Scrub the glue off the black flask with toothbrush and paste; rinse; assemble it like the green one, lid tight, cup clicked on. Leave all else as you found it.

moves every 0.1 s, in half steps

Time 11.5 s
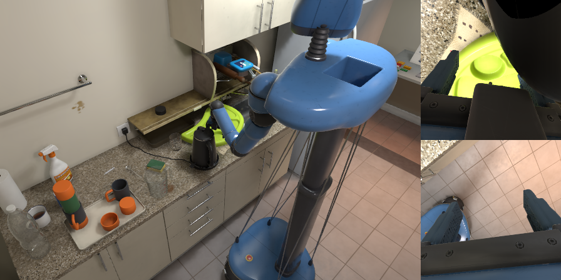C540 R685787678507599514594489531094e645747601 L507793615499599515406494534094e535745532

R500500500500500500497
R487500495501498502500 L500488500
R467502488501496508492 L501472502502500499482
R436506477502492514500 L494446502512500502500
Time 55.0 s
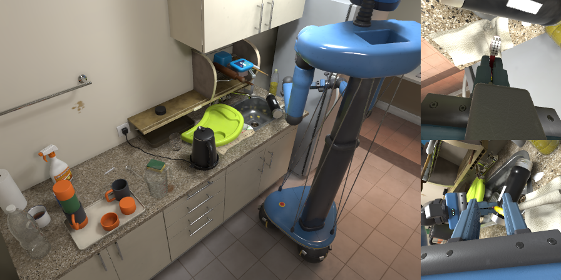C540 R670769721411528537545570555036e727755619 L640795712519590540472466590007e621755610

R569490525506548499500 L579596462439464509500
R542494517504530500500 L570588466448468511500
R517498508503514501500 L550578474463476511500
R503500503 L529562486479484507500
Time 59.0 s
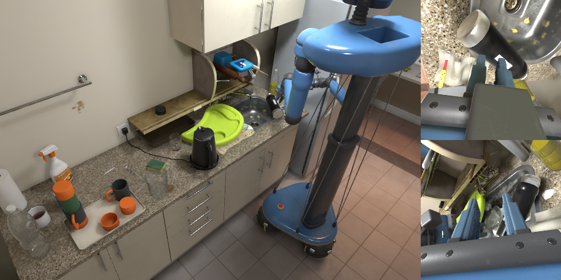C540 R647767726411526536544569558036e722753626 L617789702488595530432470567018e619755609

B510501569
R501498497 B510501565
B508501557
B506500546
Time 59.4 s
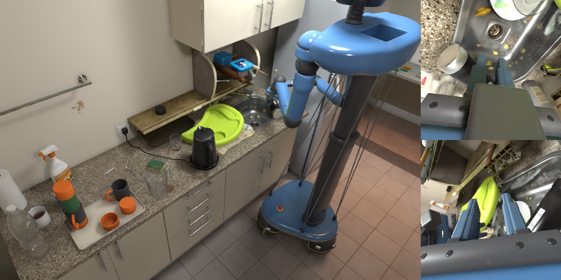C540 R622767722405526519532569565036e714753638 L598789693483595527421470553018e617755601

B505500533
B503500518
hold
hold
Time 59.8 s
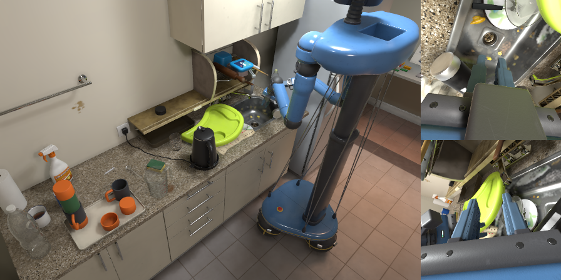C540 R617767720405526514529569567036e712753642 L593789690481595526418470549018e617755598

R511496515501504502497 L506494508497514503507 B500500500
R521492534499508503492 L510490518492530508520
R537488560497512503500 L515486530488548512500
R552484582498518505488 L522482541484566518533
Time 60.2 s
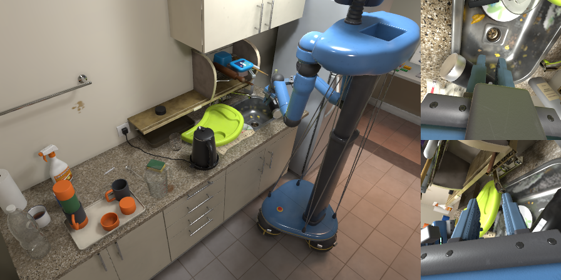C540 R623765730405524521532570564029e709754643 L596787695482595525438469572018e617755603

R565480592499520507500 L525476548480576519500
R573476590499520507500 L528474549480578519540
R577476584501520506500 L529474548480580519540
R574478573502520506500 L529474547480582519540
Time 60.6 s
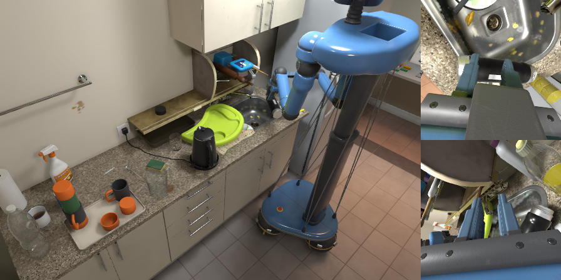C540 R639760749408519535537572558024e703755649 L602781706481596521495477597043e617752616

R557482552502516504500 L527472547480582519540
R536488533501510502500 L527470547479582518537
R518494516501504502500 L527470547477582518500
L528470549479580518500
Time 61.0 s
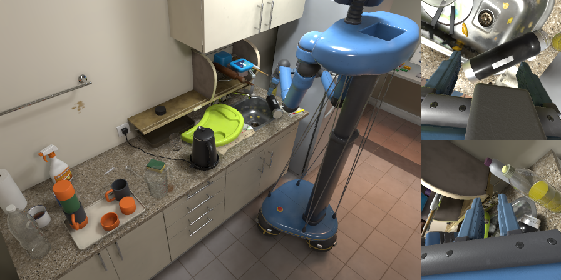C540 R646758756410517541539572557024e702755652 L608775716480596518556496583088e618747629

L529468548479580518500
L529468547479582518500
L530468546479580518500
L529470542482572514500
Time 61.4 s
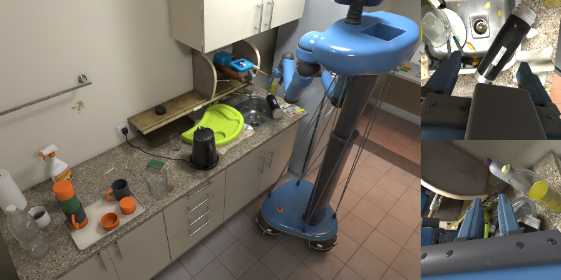C540 R646758756410517541540572556024e702755652 L615768727477596515592516535088e622740642

L522476532485556511500
L513484521491538508500
L507492510495518504500
hold
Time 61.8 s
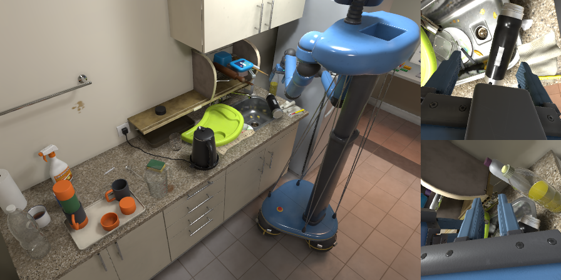C540 R646758756410517541540572556024e702755652 L617765731476596515597522511088e624736647

hold
L499500498502500499500
R500498500
hold
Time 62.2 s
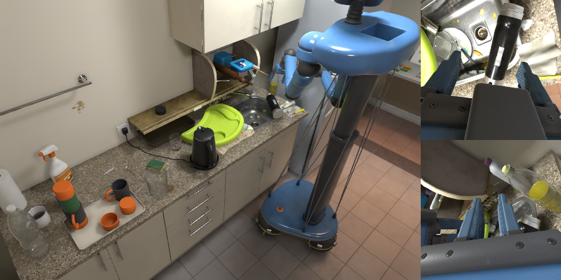C540 R646758756410517541540572556024e702755652 L617765731476596515597522511088e624736647

hold
hold
R500502500 L500502500
R500512500e500512500 L500510500e501512502
R500524500e500526500 L500524500e501526502
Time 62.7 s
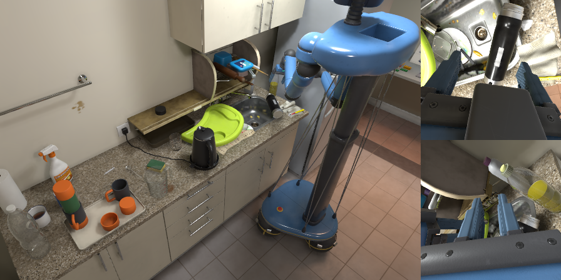C540 R646760756410517541540572556024e702756652 L617767731476596515597522511088e624737647

R500536500e500538500 L500536500e500536500
R500544500e499540498 L500544500e499540498
R500552500e499540498 L500552500e499542498
R500546500e499540498 L500546500e499540498
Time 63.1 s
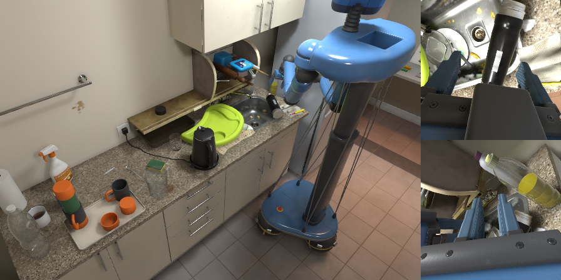C540 R646771756410517541539573556024e702764652 L617778731476596515597522511088e624746647

R499540498e500540500 L499540498e500540500
R499536498e500540500 L499534498e501540502
R502536499e500540500 L500536500e501540502
R502538499e500540500 L500538500e501540502
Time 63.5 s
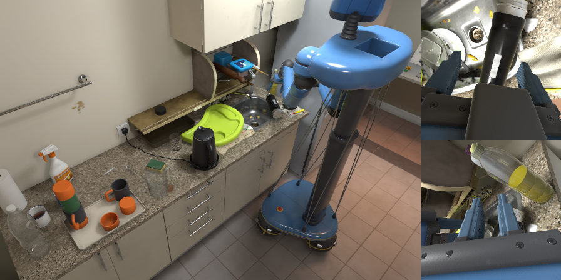C540 R646779756410517541540572556024e702773652 L617786731476596515597522511088e624755647

R500540500e500540500 L502540499e500540500
R500540500e500540500 L502542499e500540500
R500538500e500540500 L500540500e500540500
R500538500e500540500 L499538498e501540502
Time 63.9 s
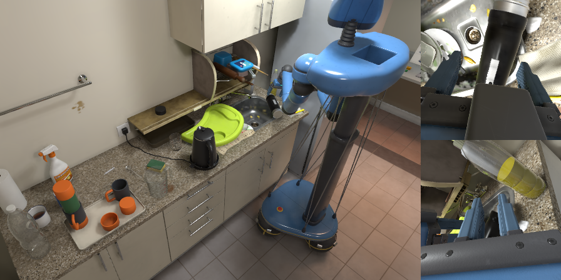C540 R646788756410517541539572556024e702782652 L617795731476596515597522511088e624764647

R500540500e500540500 L499538498e500540500
R500540500e500540500 L500540500e500540500
R500532500e500540500 L500532500e500538504
R500520500e500536500 L500520500e501532506
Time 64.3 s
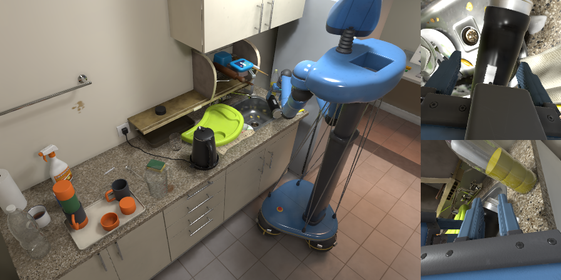C540 R646796756410517541540572556024e702791652 L617803731476596515597522511088e624773647

R499508498 L500508500
hold
hold
hold
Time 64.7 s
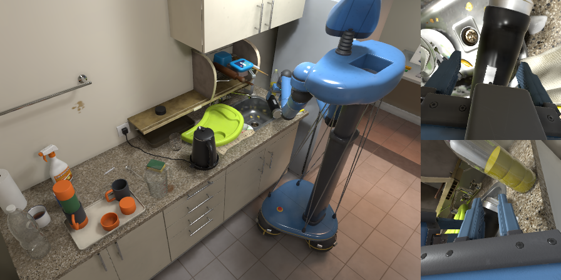C540 R646796755410517541540572557024e702794652 L617804731476596515597522511088e624775647

hold
L501512497496500500500
L504524494491498499500
L504538490486498497500
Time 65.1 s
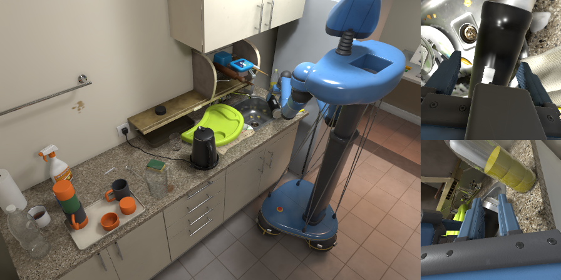C540 R646797755410517541540572556024e702793652 L618807730477597511597522511088e624775647

L503548488482498499500
L498548490484498498500
L495542493487500499500
L494530496491500499500
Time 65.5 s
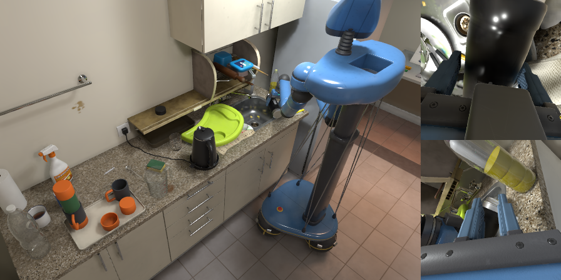C540 R646797755410517541540572556024e702793652 L617817728477597499597523509088e623773650

L497518497496500500500
L499510498497500499500
hold
hold
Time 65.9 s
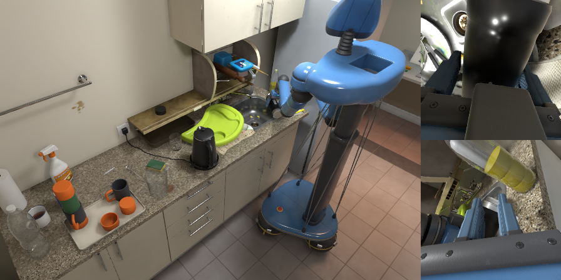C540 R646796755410517541539572557024e702793652 L617818728478598498597522509087e623772650

L497504499500500500460
L499504498501500502460
L499504498499500503460
hold
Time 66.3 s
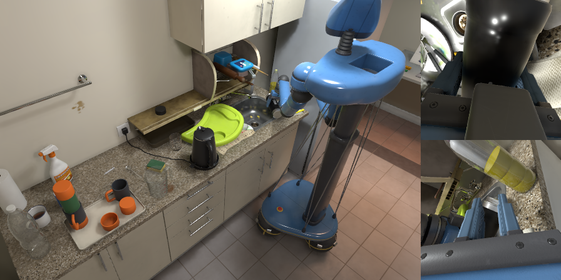C540 R646797755410517541539572556024e702794652 L617819728478598498597522509076e623772650

L497504499500500500460
L497504499500500500490
L497504499501500502490
L497504499499500503490
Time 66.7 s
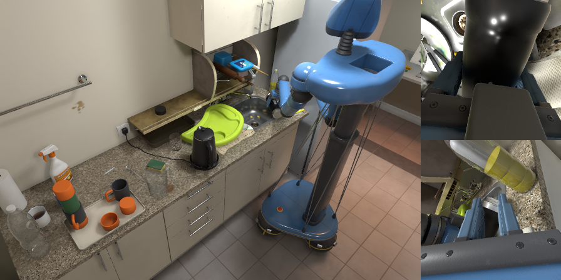C540 R646797755410517541539572557024e702793652 L617819728478598498597522509076e623772650

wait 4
L497496499
L497486499
L498472501
L498462501501504502500
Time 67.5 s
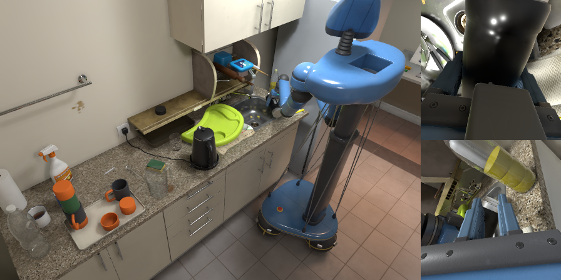C540 R646797756410517541540572556024e702794652 L616816728478597497597523509076e623772651

L492466497503512507500
R499498498 L484474494505520513500
R488490498504500500500 L475486493508528518500
R474480496509502501500 L471494493508534525500
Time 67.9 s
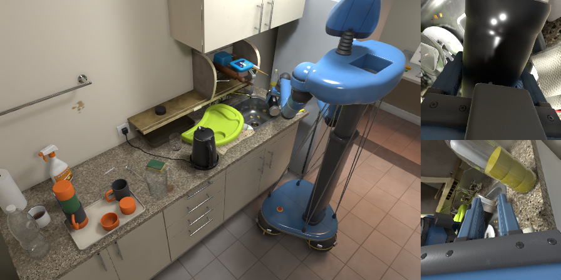C540 R645796756410516541539572557024e702794652 L613811727469595506595531496076e624775647

R455468487513500501500 L468500492509538527500
R440458478518496501500 L469500494508538525500
R432458468519488498500 L469498494508536525500
R429464461518482497500 L471498493508536525500
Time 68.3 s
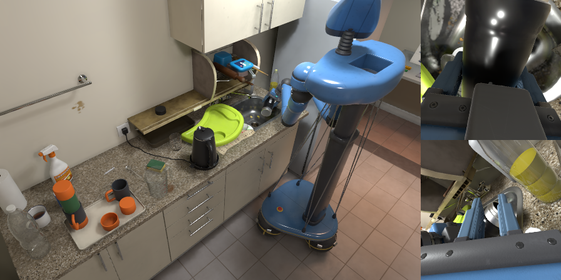C540 R633788751409512539537564567024e704793651 L606811726456587523582550472076e623782636

R428472453517478493500 L471500493508538525500
R427478446515474489500 L471498493511538526500
R426488444513470486500 L471498493511536526500
R423496448512470482500 L473498494508536525500
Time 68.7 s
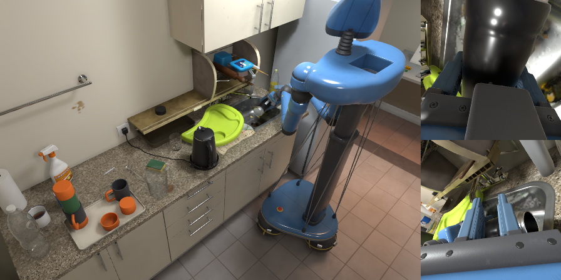C540 R616783740404516523528553580024e704794655 L600811724450575543560566455076e621788622

R421508458509476481500 L473500494508538525500
R421516473507482482500 L473504494508536523500
R421522493507490486500 L472514495506532519500
R423526513505500491500 L471524497503530516500
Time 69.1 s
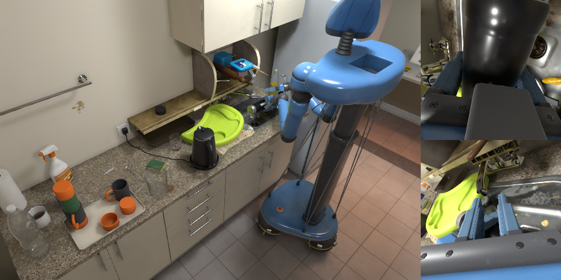C540 R598786734404527511522544587024e698794665 L593813723452564561534577446076e619792610

R426530531499510498500 L471534499499528513500
R433530546495516504500 L471542504496524510500
R438532555491520508500 L470542511497518508500
R443534561486522513500 L467536520498512505500
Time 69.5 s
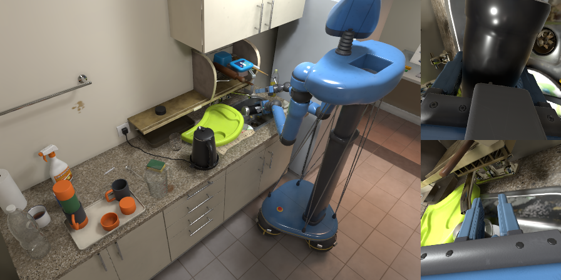C540 R583793743405526519530547583024e690792672 L587822725459561568517578440076e617793605

R446538562477520517500 L469530529497506503500
R449540563468518518500 L472526531497502503500
R448538561458516520500 L478518525499502503500
R451532554452512520500 L486512517
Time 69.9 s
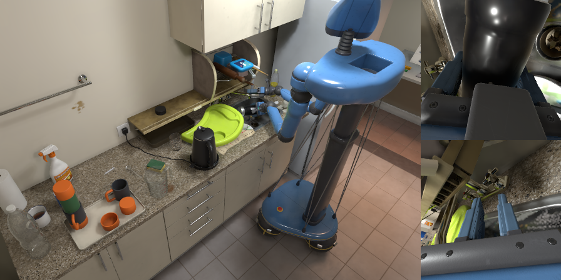C540 R570801756405519526532569565024e681789682 L580828731460561568513578438076e615792611

R463522540458506518500 L492504508
R477512527467504514500
R491504515482502508500
hold
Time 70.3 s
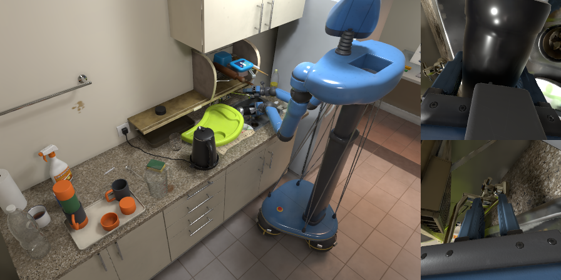C540 R564805762404515525525586545024e674784690 L579829732461561569513578438076e615791613

hold
hold
R488500498494502502500 L496500502499500503500
R474502496488502503500 L492504506
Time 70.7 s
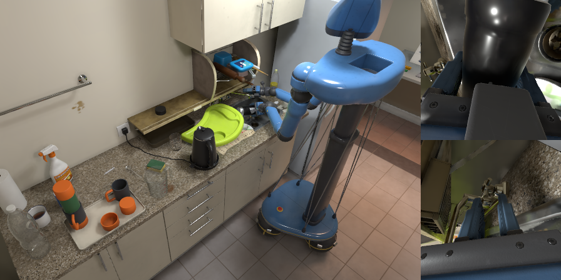C540 R563805762404515525525587544024e673784690 L579829732460561568512577438076e615791613

R461504495478504505500 L486510513498500505500
R447508494468506507497 L479514518499500507500
R438508492465506509500 L477514517497500508500
R438508492465506509500 L478512516497500508500
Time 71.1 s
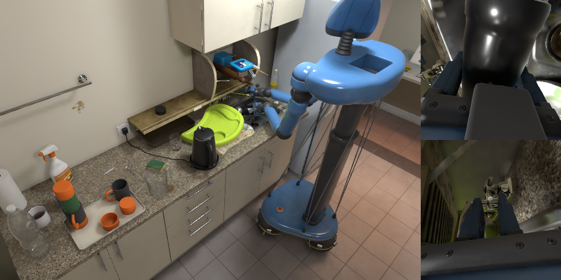C540 R552806761404515525521595523024e665779693 L575832736458560567509577437076e614790618

R446508495466504508500 L483510512
R454506498471504508500 L491506508499500503500
R464504502475504507500 L497500503499500503500
R471504504480504504500 L500498500
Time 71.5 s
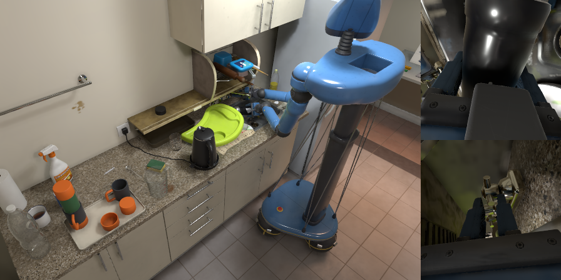C540 R541808760404515525515599500021e655771698 L572835738456560567507576436076e613789621

R480502504486502504500
R488500503490502502500
R494500502
hold
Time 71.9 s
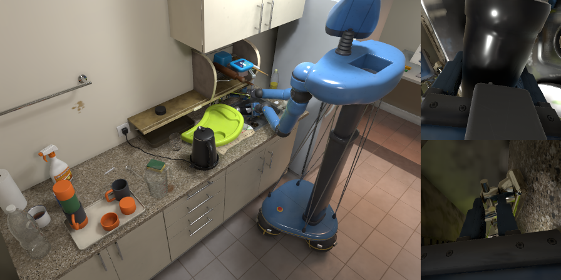C540 R538809761404515525514599492021e651766701 L572835738456560567507576436076e613789621

hold
R502498499500500500479
hold
hold
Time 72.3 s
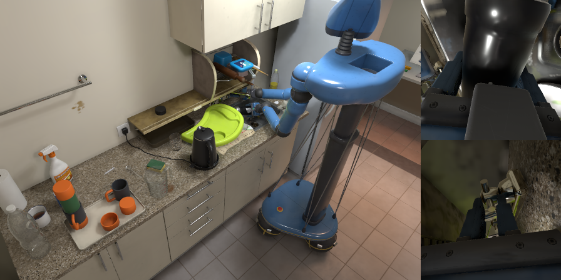C540 R538808761404515525514599492021e651766701 L572834738456560567507576436076e613789621

hold
hold
hold
hold
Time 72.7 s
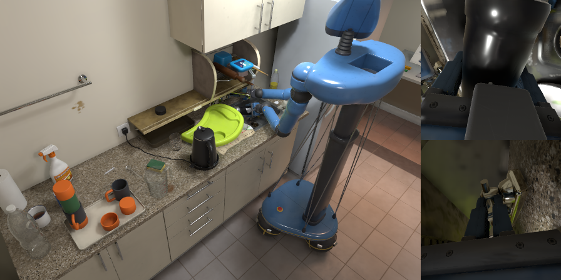C540 R538808761404515525513599492012e651766701 L572835738456560567507576436076e613789621

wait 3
L501496497
hold
hold
R501500502499502498500
R502500506499504498500
R505500511499510498500
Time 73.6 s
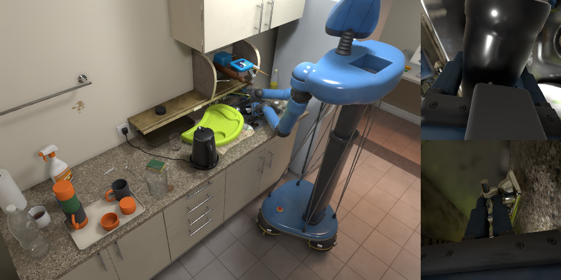C540 R538808761404515526513599492012e651767701 L572834738456560567507576436076e613789621

R506500519497514499500
R507500525497516499500
R505500533497516499500 L503498501
R502500534497516499500
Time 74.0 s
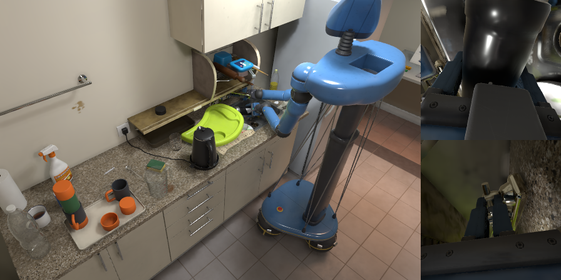C540 R539808763407514533512599491012e651767699 L572834737456560567507577436076e613789620

R498500531499516498500
R496500526499512498500
R495500519498508496500
hold
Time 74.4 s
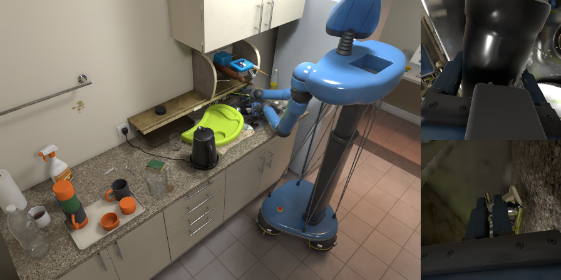C540 R539808767409514538510599490012e649765700 L573834738456560567507576436076e613789621

hold
hold
hold
hold
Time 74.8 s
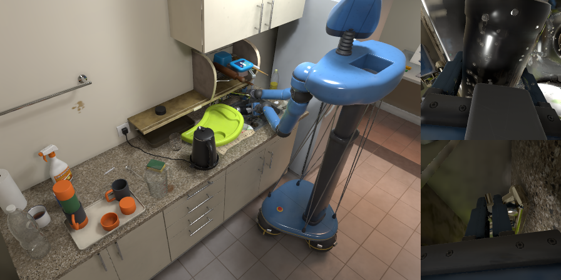C540 R539808767409514539511599490012e649765700 L573834738456560567507576436076e613789621

hold
hold
hold
hold
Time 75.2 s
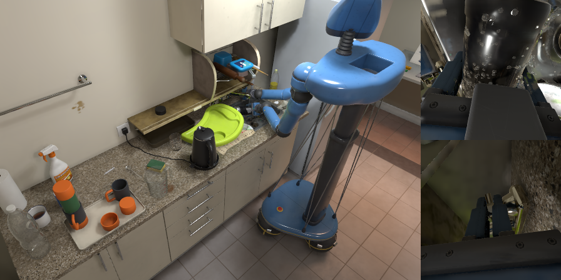C540 R539808767409514539511599490011e649765700 L573834738456560567507576436076e613789621

hold
hold
hold
hold
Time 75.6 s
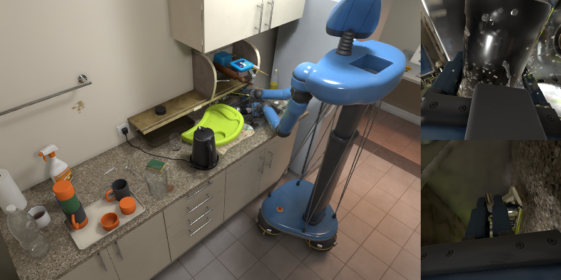C540 R539808767409514539511599490011e649765700 L573834738456560567507576436076e613789621

hold
hold
hold
hold
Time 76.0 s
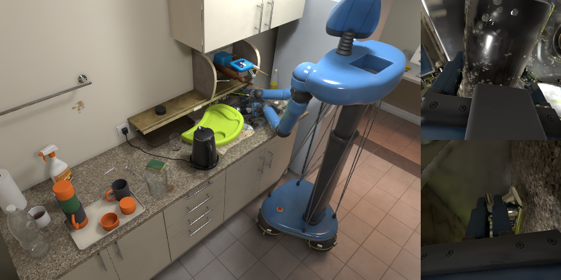C540 R539808767409514539511599490011e649765700 L572834738456560567507576436076e613789621

hold
hold
hold
hold
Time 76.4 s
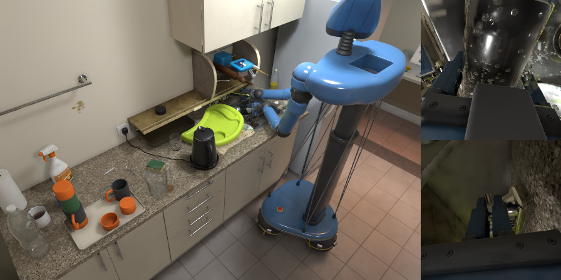C540 R539808767409514539511599490011e649765700 L573834738456560567507576436076e613789621

hold
hold
hold
hold
